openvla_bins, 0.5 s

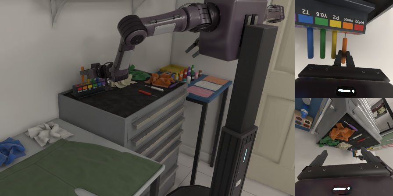R 276 -285 1717, -76 64 8, 24 39 -89, 110. L -338 -136 1430, -83 -3 55, -54 29 -79, 13. Base. Camera 1545, 7 -92 -39

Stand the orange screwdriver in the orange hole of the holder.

128 128 128 128 128 128 255 127 136 131 128 128 128 1 128 128 128
